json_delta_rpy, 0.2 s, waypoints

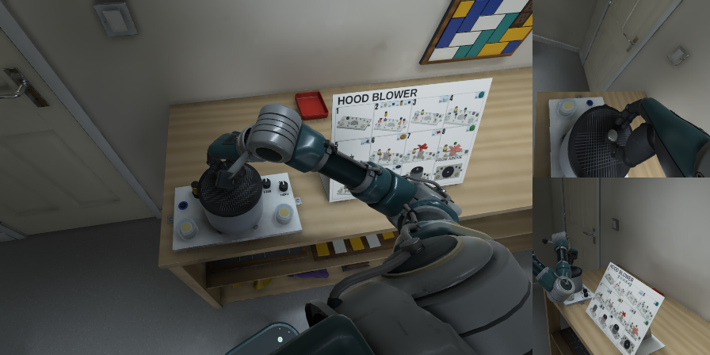R 448 -130 1058, 4 2 -100, 91 40 4, 33, tips 15 22 124, 24 71 125, 7 70 125, -10 42 57, -22 42 51. Base. Head -30 55. Camera 115 -40 1538, 49 -28 -83, -49 -87 0

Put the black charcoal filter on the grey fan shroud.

{"arm": {"position": {"x": -13.6, "y": -1.2, "z": 32.3}, "rotation": {"roll": 0.0, "pitch": 0.1, "yaw": 0.0}, "grip": 0.62, "thumb": {"thumb_x": 0.0, "thumb_y": -14.7, "thumb_z": 0.0}, "index": {"index_x": 0.0, "index_y": 15.9, "index_z": 0.0}, "middle": {"middle_x": -1.0, "middle_y": 16.3, "middle_z": 0.0}, "ring": {"ring_x": -0.1, "ring_y": -1.9, "ring_z": 3.6}, "little": {"little_x": 0.6, "little_y": -2.1, "little_z": 5.1}}}
